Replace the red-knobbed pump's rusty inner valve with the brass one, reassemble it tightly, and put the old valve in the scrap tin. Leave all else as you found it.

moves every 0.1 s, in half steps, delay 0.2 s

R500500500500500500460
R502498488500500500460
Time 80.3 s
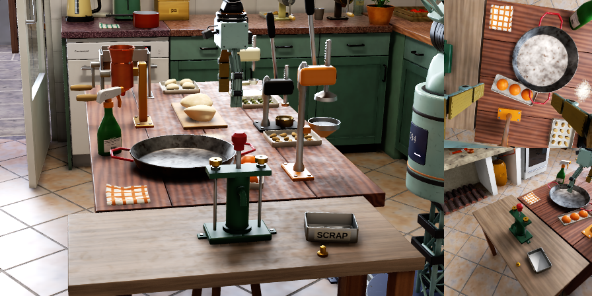C518 R502639794500600500481500598176e580466809

R507494470500500500460
R512486443500502500500
R520480418500502500460
R523476402500502500460
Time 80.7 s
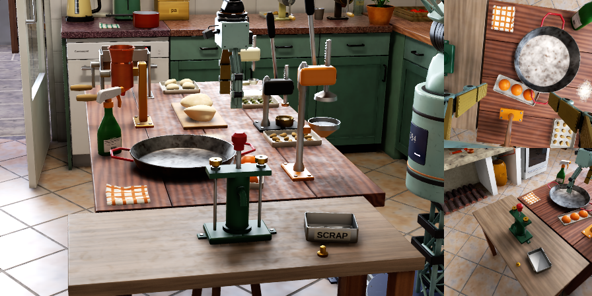C518 R503638790500600500481500598158e580466807

R523474398500502500460
R523474398498502499460
R521474397498502499460
R523476396498502499470
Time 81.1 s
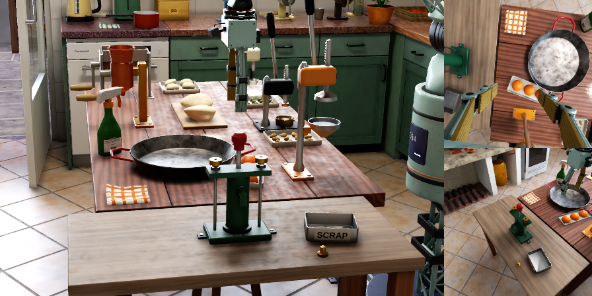C518 R507634772500600501483499598116e586464797

R523476396
R523476398496502499500
R521476397
R521480397496502499500
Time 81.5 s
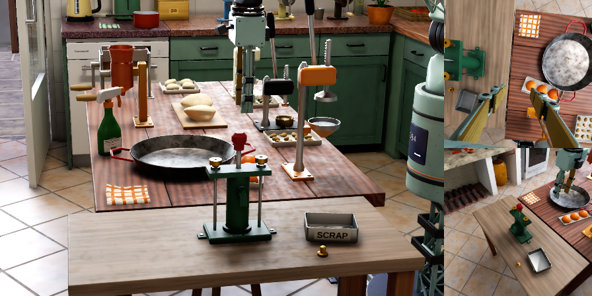C518 R512628750499600502484498599072e591463786

R521480395
R521482395496502499500
R521482395
R520486394496502499500
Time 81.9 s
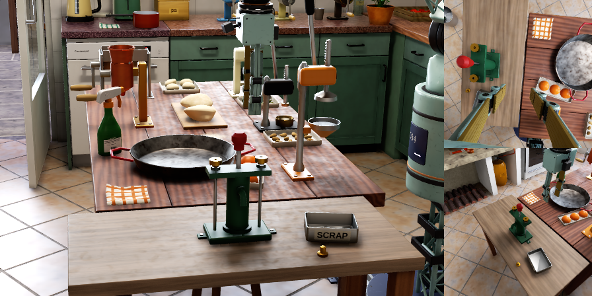C518 R518623726500600501486499599072e595464775

R516490393498502499500
R513496394498502499500
R513500396
R508502414496502501500
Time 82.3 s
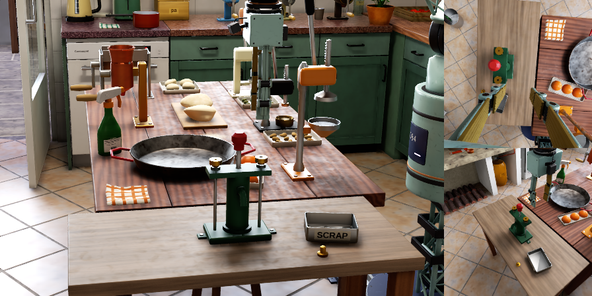C518 R522620704500600502487498599072e598468764

R504504437
R502502467
hold
hold
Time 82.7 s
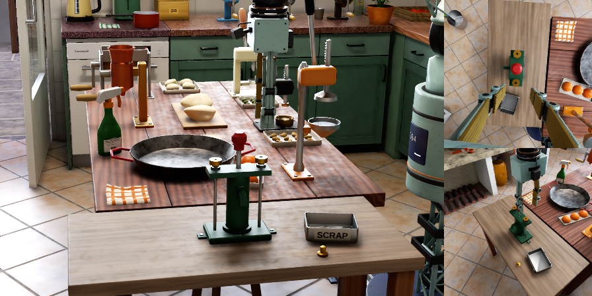C518 R523620688500600502488498599072e598473754

hold
R498502499498502499472
R496518499500514500500
R494536498500524500500
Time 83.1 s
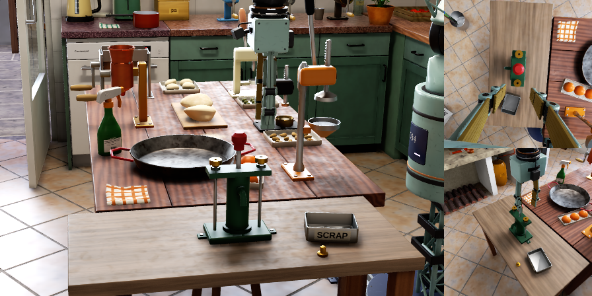C518 R523620687500600500488500599072e598473753

R494550498500532500500
R496552499500536500500
R498554499499538502500
R498554499499538502500
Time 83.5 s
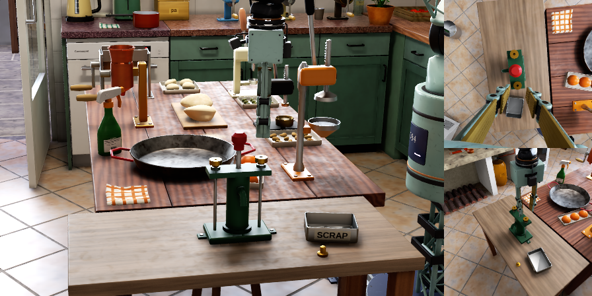C518 R522628686500600501507499600044e596477751

R500552500499538502500
R500552500500534500500
R500540500498528499500
R500528500497520501500
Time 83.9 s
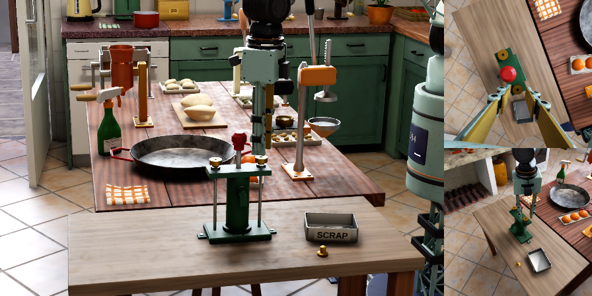C518 R522640686500600501535499594044e592482748

R500514500499510502500
hold
hold
R501498503500500500471
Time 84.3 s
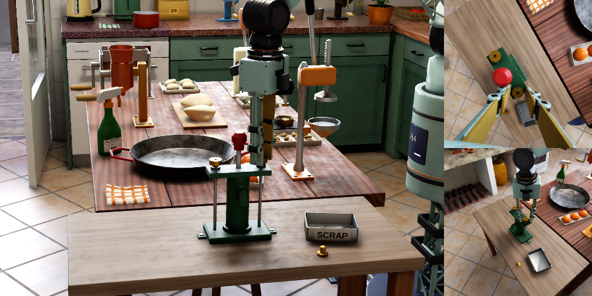C518 R522645686500600500546500589044e590485747

hold
R500500500
hold
hold
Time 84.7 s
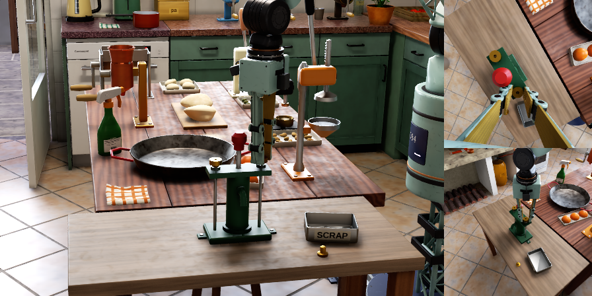C518 R522645686500600500546500589031e590484747

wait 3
R502500501500466500500
R500500500500432500500
R500500500500416500500
R500500500500416500500
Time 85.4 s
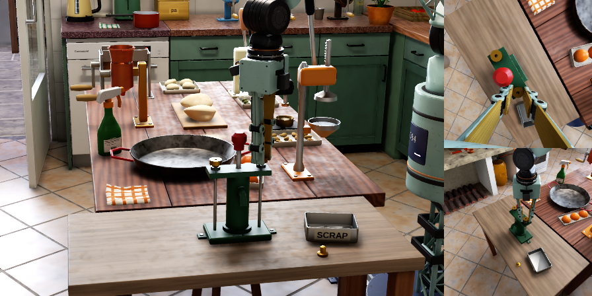C518 R522645686500600500538500592031e590484747

R500500500500416500500
R500500500500418500500
R500500500500418500500
R499500502500418500500
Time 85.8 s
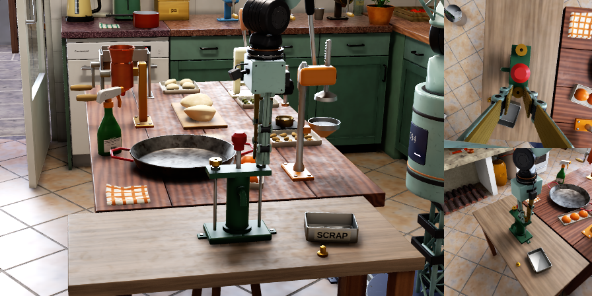C518 R522645686500600500478500598031e590484747

R499500502500418500500
R499500502500432500511
hold
R500500500500510500500
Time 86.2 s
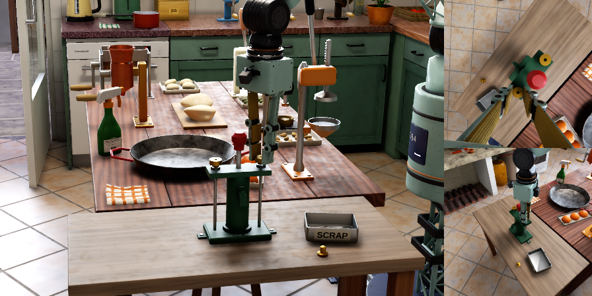C518 R522645686500600500426500568031e590484747

R500500500500550500500
R500500500500576500500
R500500500500584500500
R500500500500586500500
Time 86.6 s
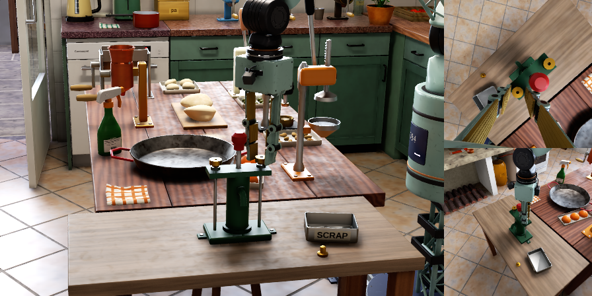C518 R522645686500600500422500563042e590484747

R500500500500584500500
R500500500500584500500
R500500500500584500500
R500500500500584500500
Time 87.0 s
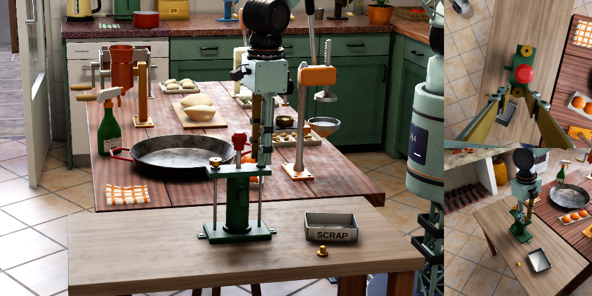C518 R522645686500600500473500596042e590484747

R500500500500584500500
R500500500500568500470
hold
R500500500500490500500
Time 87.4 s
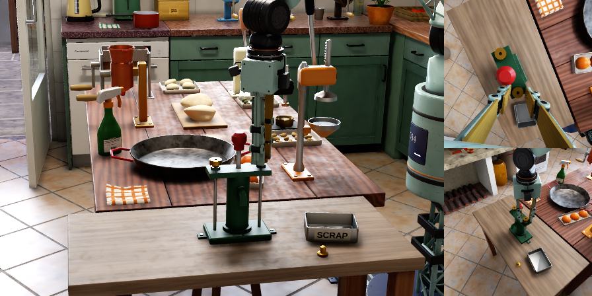C518 R522645686500600500541500591042e590484746

R500500500500450500500
R500500500500424500500
R502500501500414500500
R502500501500414500500
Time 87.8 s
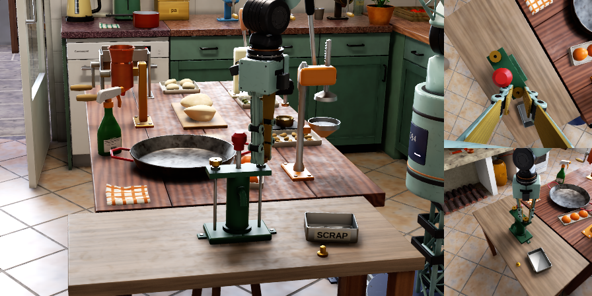C518 R522645686500600500540500591031e590485746

R502500501500416500500
R502500501500416500500
R502500501500416500500
R501500503500416500500
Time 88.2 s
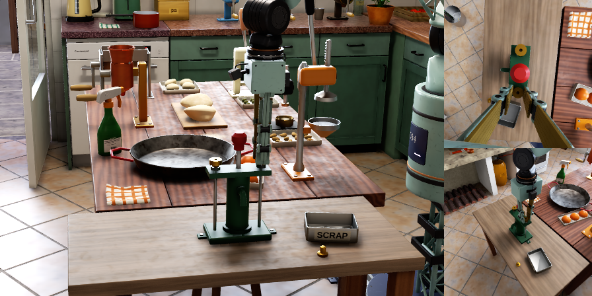C518 R522645686500600500487500599031e590484747

R501500503500416500500
R501500503500432500511
hold
R500500500501510498500
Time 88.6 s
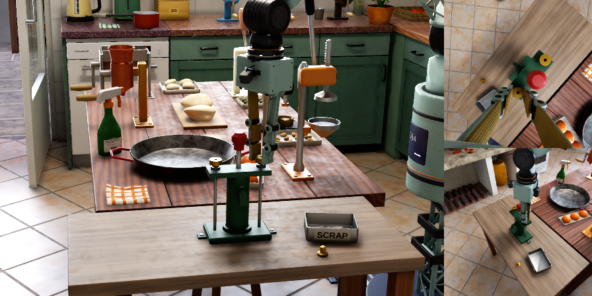C518 R522644686500600500426500567031e590484747

R498500499501550498500
R500500500500576500500
R502500501500584500500
R500500500500584500500
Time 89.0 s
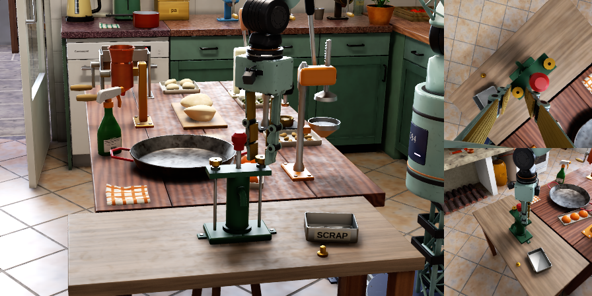C518 R522645686500600500427500568042e590485747

R498502499500584500500
R500500500500586500500
R500498500500584500500
R500500500500584500500
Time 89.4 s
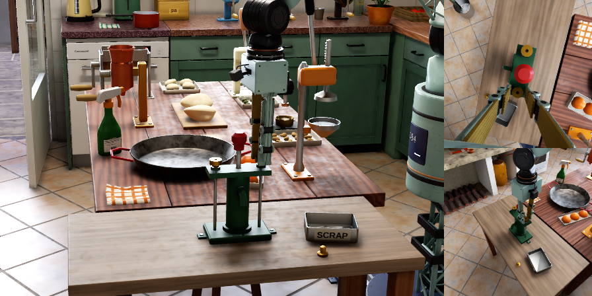C518 R522645686500600500480500598042e590484747

R500500500500584500500
R500500500500568500470
R500500500
R500500500500490500500
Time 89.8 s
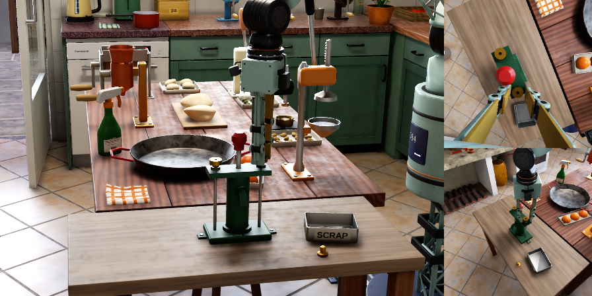C518 R522644686500600500534500594042e590484747

R500500500500450500500
R500500500500426500500
R502500501500416500500
R502500501500414500500
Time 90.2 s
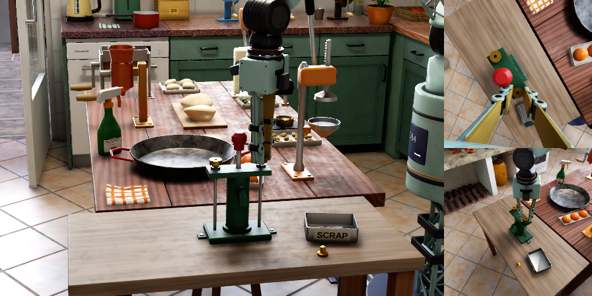C518 R522644686500600500540500592029e590484747

R502500501500414500500
R502500501500416500500
R502500501500416500500
R502500501500416500500
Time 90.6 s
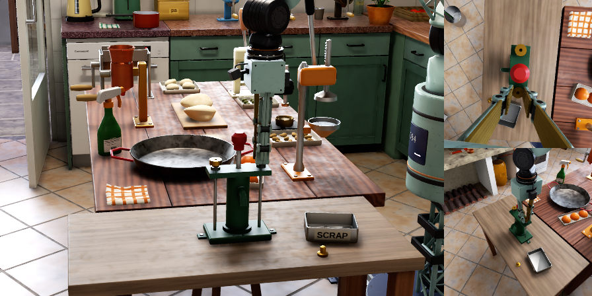C518 R522644686500600500479500598029e590484747

R501500503500416500500
R501500503500432500500
R501500503500464500500
hold
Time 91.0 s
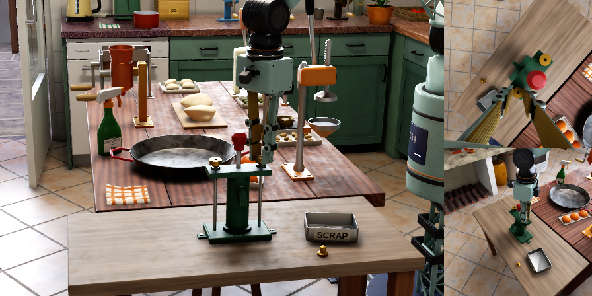C518 R522644686500600500426500568029e590484747

hold
R500500500500500500500
hold
hold
hold
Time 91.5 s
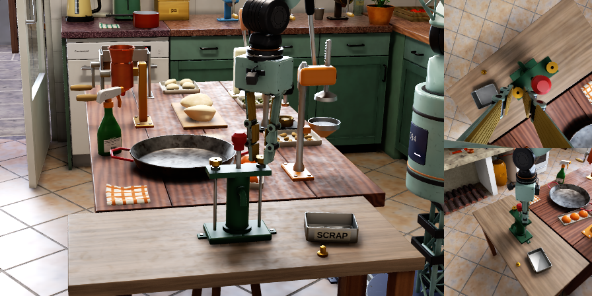C518 R522644686500600500416500555029e590485747

R499500502500504500513
R501500503500510500500
R501500503500538500500
R501500503500568500500
R500500500500582500500
R500500500500584500500
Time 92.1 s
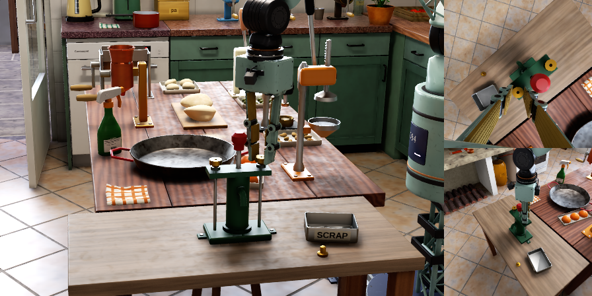C518 R522644686500600500423500564039e590484747

R501500498500584500500
R500500500500584500500
R500500500500584500500
R500500500500584500500
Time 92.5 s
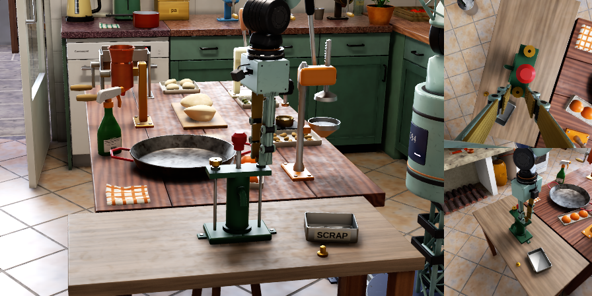C518 R522644686500600500474500597042e590484747

R500500500500584500500
R500500500500578500470
R500500500500548500500
R500500500500510500500
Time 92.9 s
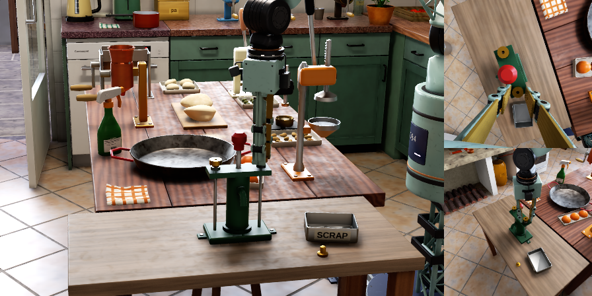C518 R522644686500600500535500594042e590484747

R500500500500464500500
R500500500500432500500
R500500500500416500500
R500500500500414500500
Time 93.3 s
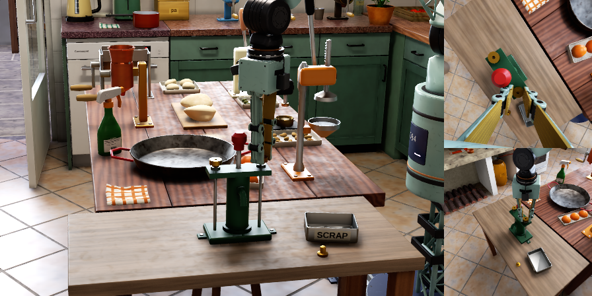C518 R522644686500600500545500589029e590484746

R500500500500414500500
R500500500500416500500
R500500500500416500500
R500500500500416500500
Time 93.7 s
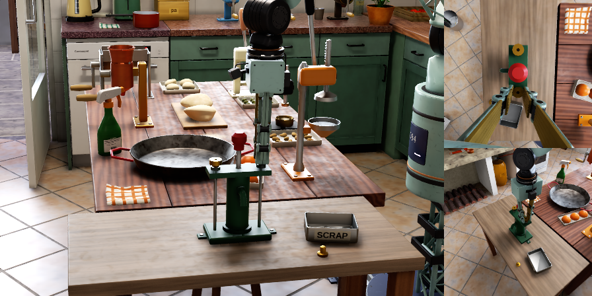C518 R522644686500600500493500600029e590484747

R500500500500416500500
R500500500500422500513
R500500500500452500500
R500500500500492500500
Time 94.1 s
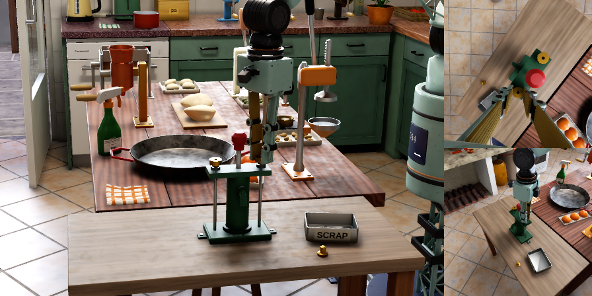C518 R522644686500600500431500572029e590484747

R500500500500536500500
R500500500500568500500
R500500500500582500500
R500500500500584500500
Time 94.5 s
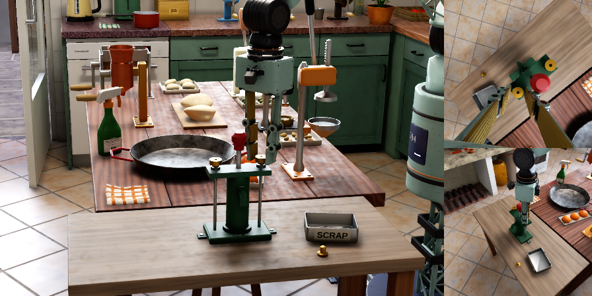C518 R522644686500600500420500560042e590484747

R500500500500584500500
R500500500500586500500
R500500500500584500500
R500500500500584500500
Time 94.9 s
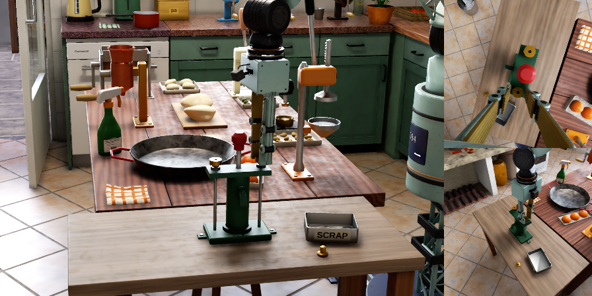C518 R522644686500600500474500597042e590484747

R500500500500584500500
R500500500500578500470
R500500500500548500500
R500500500500510500500
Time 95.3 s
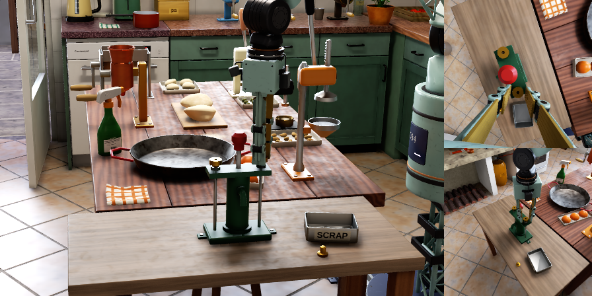C518 R522644686500600500528500596042e590484746

R500500500500464500500
R500500500500432500500
R500500500500416500500
R500500500500414500500
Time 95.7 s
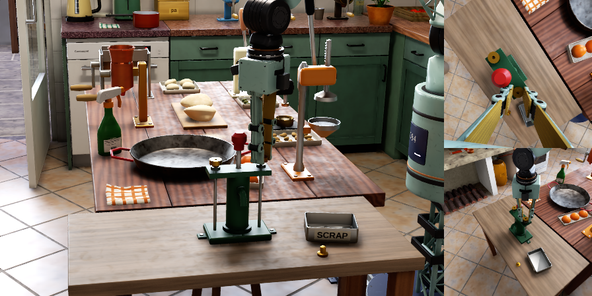C518 R522644686500600500545500589029e590484746

R500500500500414500500
R500500500500416500500
R500500500500416500500
R500500500500416500500
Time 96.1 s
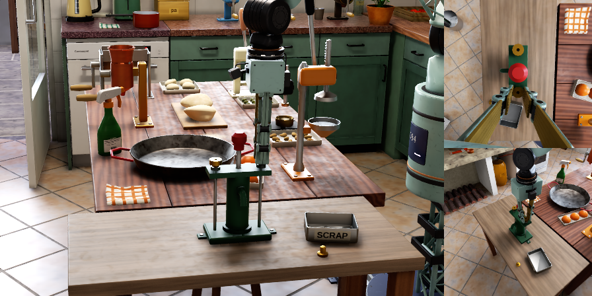C518 R522644686500600500485500599029e590484746

R500500500500416500500
R500500500500422500513
R500500500500452500500
R500500500500492500500
